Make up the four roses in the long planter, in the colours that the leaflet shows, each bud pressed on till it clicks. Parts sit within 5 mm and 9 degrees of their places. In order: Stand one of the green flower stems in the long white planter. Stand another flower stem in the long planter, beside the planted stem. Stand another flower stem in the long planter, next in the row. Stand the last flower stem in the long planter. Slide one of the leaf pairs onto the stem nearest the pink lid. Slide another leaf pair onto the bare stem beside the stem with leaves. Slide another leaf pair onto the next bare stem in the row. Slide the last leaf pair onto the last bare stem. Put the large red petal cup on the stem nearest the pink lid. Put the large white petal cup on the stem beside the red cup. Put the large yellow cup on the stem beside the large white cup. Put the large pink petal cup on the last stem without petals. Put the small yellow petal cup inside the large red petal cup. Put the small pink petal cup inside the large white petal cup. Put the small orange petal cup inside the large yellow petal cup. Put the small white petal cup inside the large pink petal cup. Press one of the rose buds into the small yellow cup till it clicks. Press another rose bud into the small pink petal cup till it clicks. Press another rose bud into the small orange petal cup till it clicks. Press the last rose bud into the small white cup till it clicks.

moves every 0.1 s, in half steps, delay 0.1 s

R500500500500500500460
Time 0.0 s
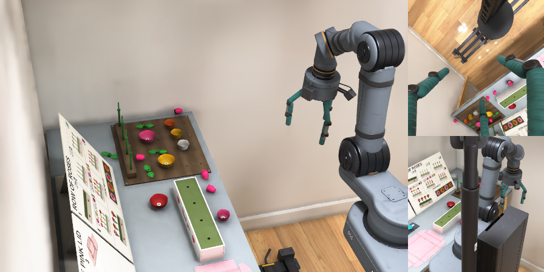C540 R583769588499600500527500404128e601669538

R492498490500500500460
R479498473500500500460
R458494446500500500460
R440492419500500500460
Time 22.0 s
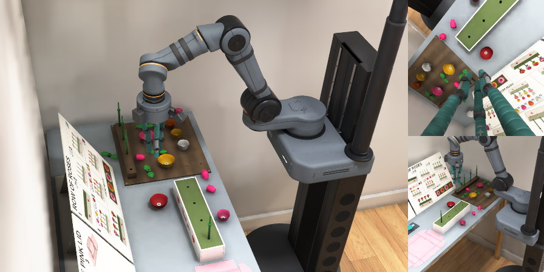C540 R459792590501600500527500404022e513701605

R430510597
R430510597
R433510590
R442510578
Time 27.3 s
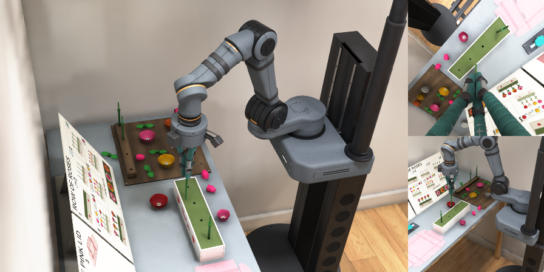C540 R495788550500600501527501404002e536695587

R542496446
R528504463
R514510481
R506514493
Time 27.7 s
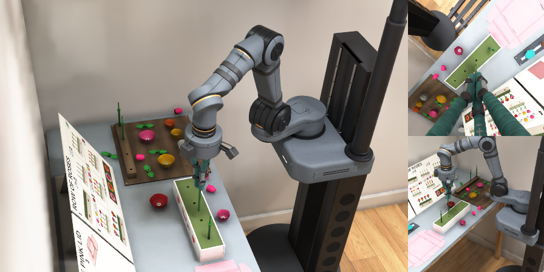C540 R502788541500600501527501404002e539696582

hold
R500502500
hold
hold
hold
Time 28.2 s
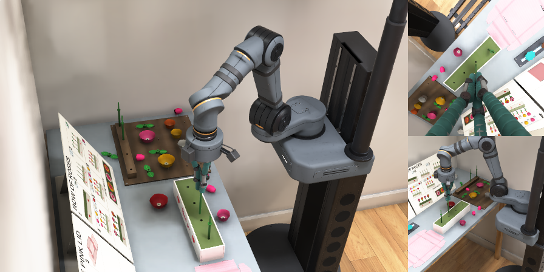C540 R502789541500600500527500404002e539696582

R500502500
R502508500
R504510499
R504510499
R504510499
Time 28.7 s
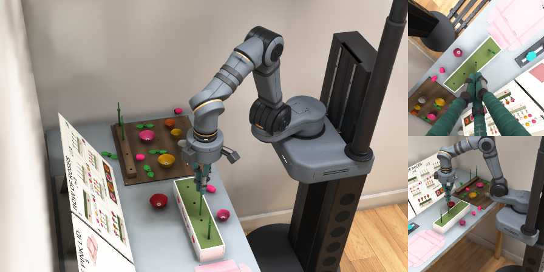C540 R502791541500600500527500404002e539696582

R504512499
R502512498
R502510498
R502510498
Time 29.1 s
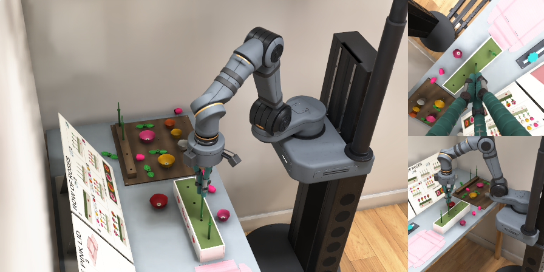C540 R503793541500600500527500404002e538696581

R502512500
R500512500
R500512500
R500510500
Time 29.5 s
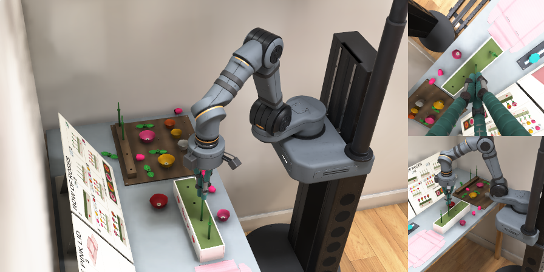C540 R503796541500600501527500404002e538696580

R500510500
R500512500
R500512500
R500510500
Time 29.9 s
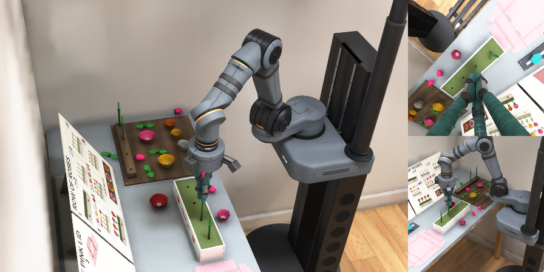C540 R503799541500600500527500404002e537697579

R500510500
R500512500
R500512500
R500512500
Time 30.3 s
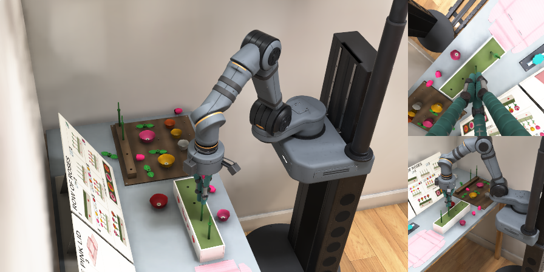C540 R503801541500600500527500404002e536697579

R500512500
R500510500
R500510500
R500512500
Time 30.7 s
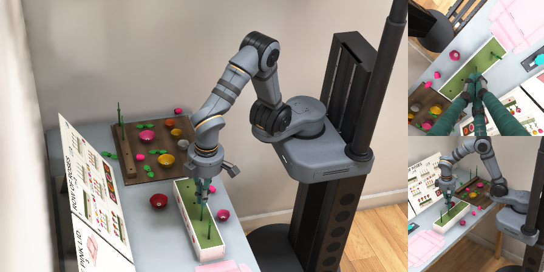C540 R503803541500600500527500404002e536698578

R500512500
R500508500
R500500500
hold
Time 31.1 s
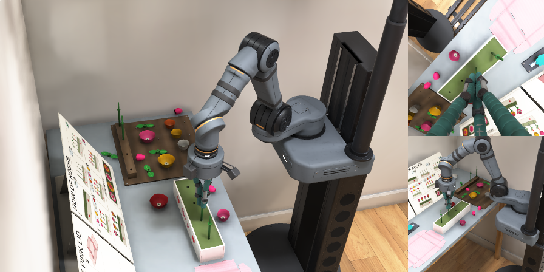C540 R503804541500600500527500404002e535698577

hold
hold
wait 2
R500500500500500500510
hold
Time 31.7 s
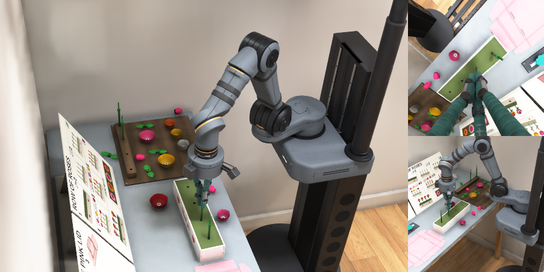C540 R503804541500600500527500404002e535698577

hold
hold
hold
hold
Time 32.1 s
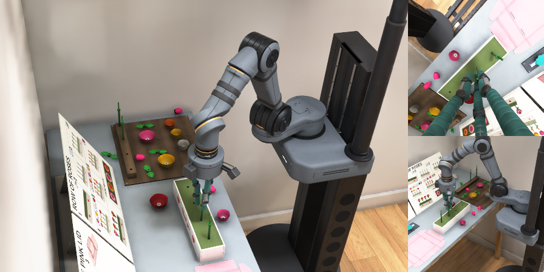C540 R503804541500600500527500404016e535698577

R500478500
R500454500
R494430507
R488420518500500500506
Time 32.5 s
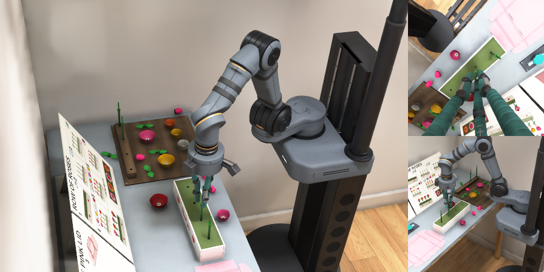C540 R503798541500600500527500404016e538696581

R468434544
R447458573
R433486592
R429504599
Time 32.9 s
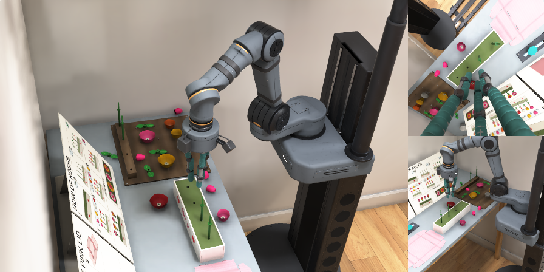C540 R493785555500600500527500404022e537695591

R429512599
R429512599
R427512601
R427510601
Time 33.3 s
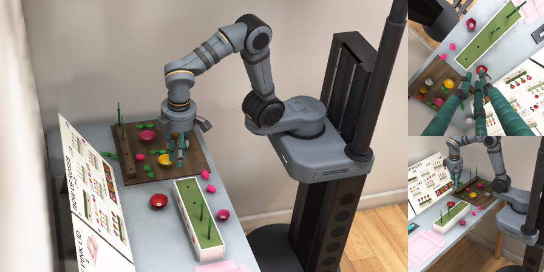C540 R480788574500600500527500404022e528696600

R429512601
R429512599
R427510599
R427510599
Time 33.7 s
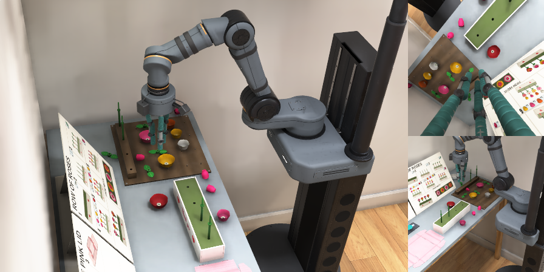C540 R464790595500600500527500404022e516699610

R429512599
R429512599500502500500
R427512599
R429512599
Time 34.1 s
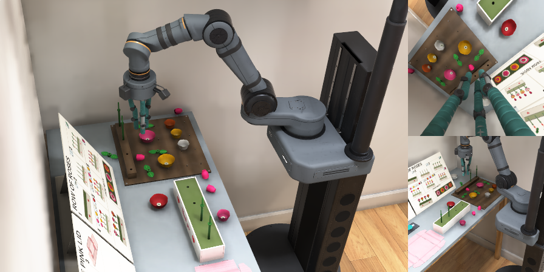C540 R448792617501600500527499404022e503706621

R435510592502500502500
R442510579
R457512558
R471514539
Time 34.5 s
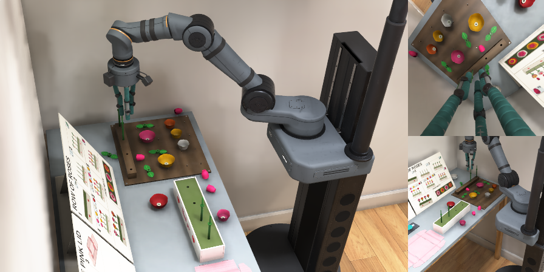C540 R435795635501600500527499404022e492717631

R484514519
R494514507
R498510500
hold
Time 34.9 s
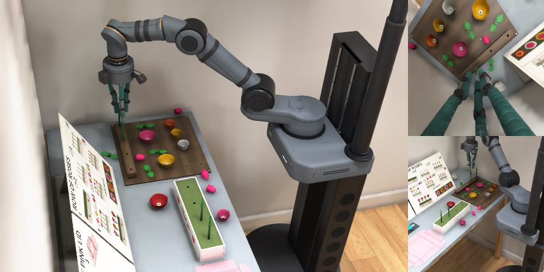C540 R432798639500600500527500404022e490719632

hold
hold
hold
R500514500
R500530498
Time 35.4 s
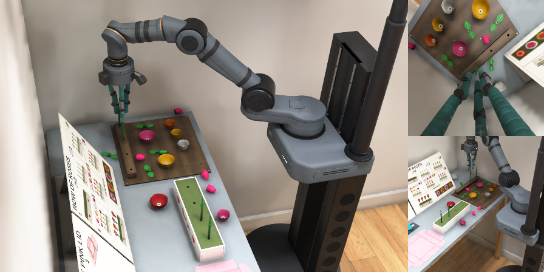C540 R432798639500600500527500404022e490719632

R502536498
R500532500
R500526500
R500520500
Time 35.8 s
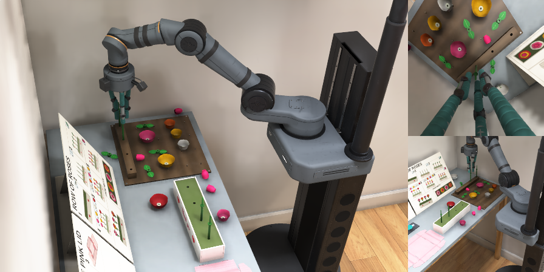C540 R432806639500600500526500404022e489720632

hold
R500502500
hold
R500500500500498500478
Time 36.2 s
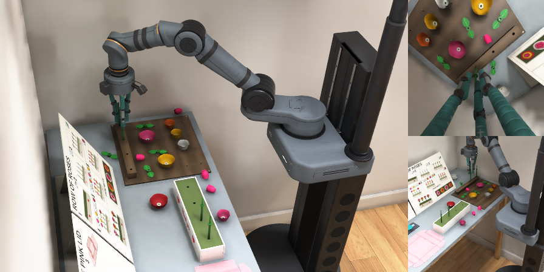C540 R432808639500600500526500404022e489720632

hold
R500500500500500500500
hold
hold
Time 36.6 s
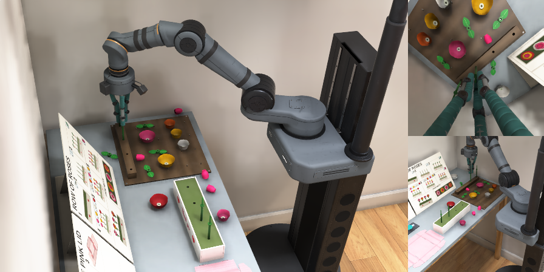C540 R432808639500600500527500404004e489720632

hold
hold
hold
hold
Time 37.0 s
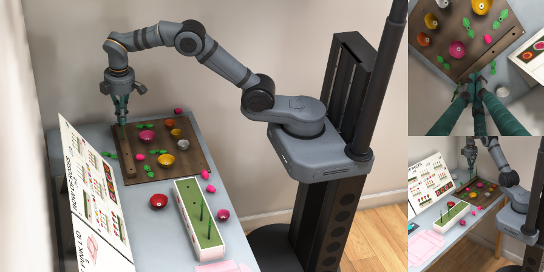C540 R432808639500600500527500404003e489720632

hold
hold
hold
R500478500
R503458495
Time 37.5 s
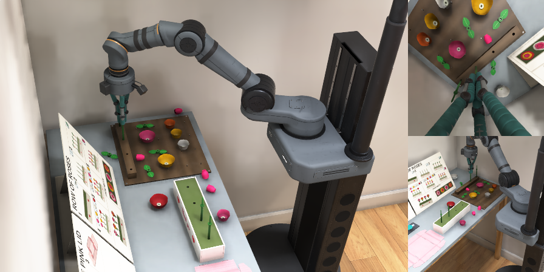C540 R432806639500600500527500404002e489720632

R522450474
R542454446
R562466419
R573478407
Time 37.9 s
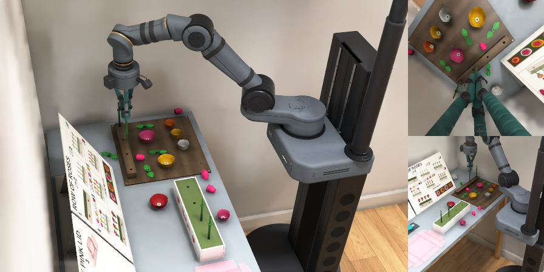C540 R442796626499600500527501404002e498710626

R576486404
R576486404
R576486404
R576486404
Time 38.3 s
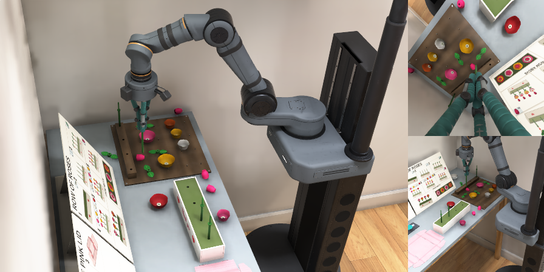C540 R459793606499600500527501404002e513701614

R576486404
R576486404
R576486404
R576486406
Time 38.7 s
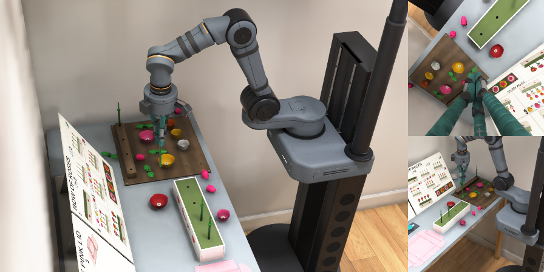C540 R473790588499600500527501404002e526696605

R576486406
R573486407
R568488412
R561490425
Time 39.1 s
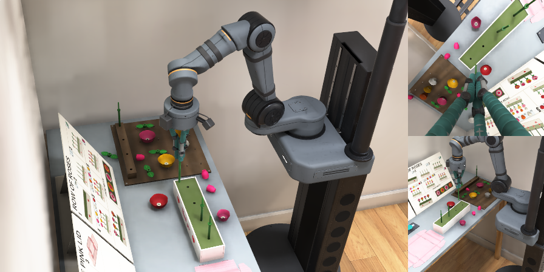C540 R489787568500600501527501404002e536694597

R545496444498500500500
R529502461
R514510481
R506514493
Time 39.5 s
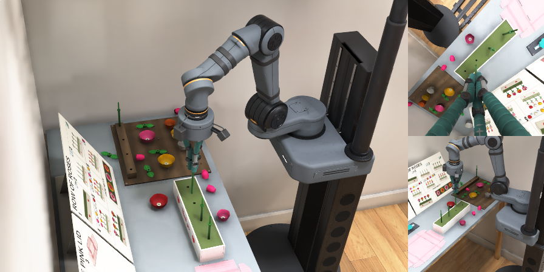C540 R496788559500600500527500404002e539694593

R500510498
R500504500
hold
hold
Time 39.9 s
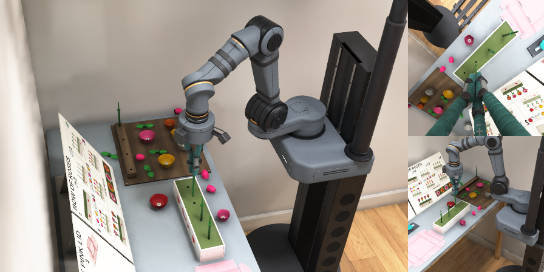C540 R496789559500600500527500404002e539694593

hold
R500502500
R502506498
R504510499
R504510499
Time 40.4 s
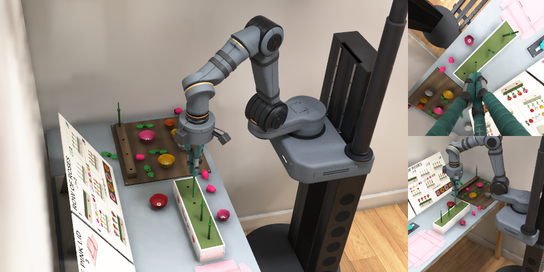C540 R497791559500600500527500404002e539694593

R504510499
R502510498
R502512498
R502512498
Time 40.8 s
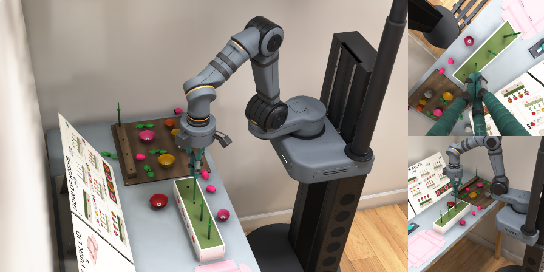C540 R498793558500600500527500404002e539694592

R502510498
R502510500
R500512500
R500512500
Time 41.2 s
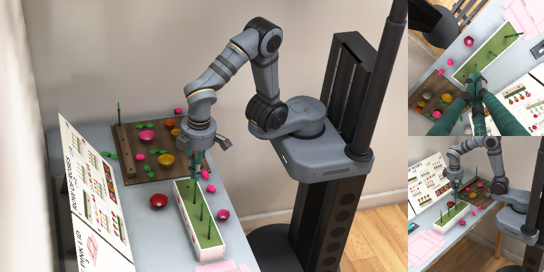C540 R498795558500600500527500404002e538694591

R500510500
R500510500
R500512500
R500512500
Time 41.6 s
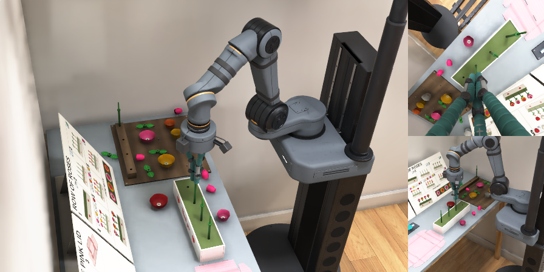C540 R498798558500600500527500404002e537695591

R500512500
R500510500
R500510500
R500512500
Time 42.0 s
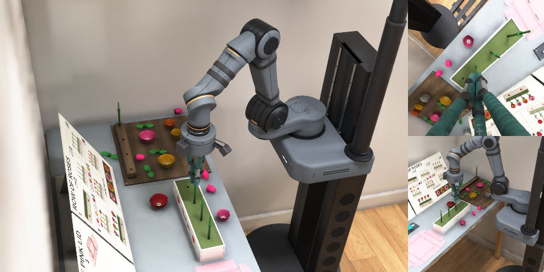C540 R498800558500600500527500404002e536695590

R500512500
R500512500
R500510500
R500510500
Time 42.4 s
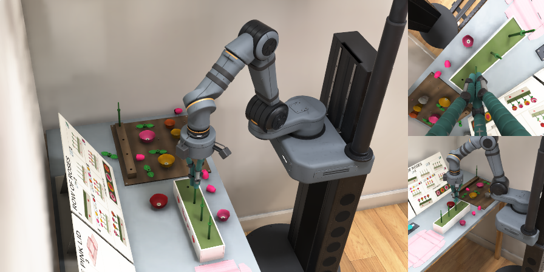C540 R498803558500600500527500404002e535695589

R500512500
R500512498
R502508498
R500500500
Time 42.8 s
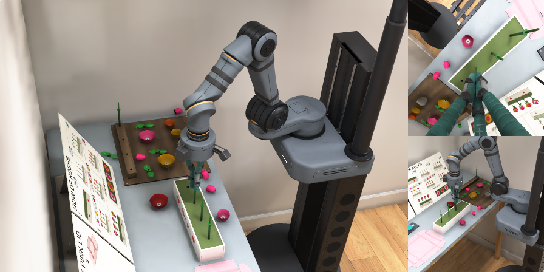C540 R498804558500600500527500404002e534696588

hold
hold
hold
hold
hold
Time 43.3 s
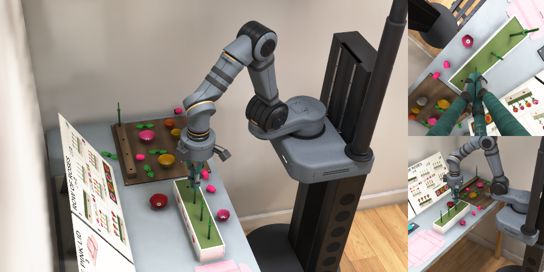C540 R498804558500600500527500404002e534696588

R500500500500500500510
hold
hold
hold
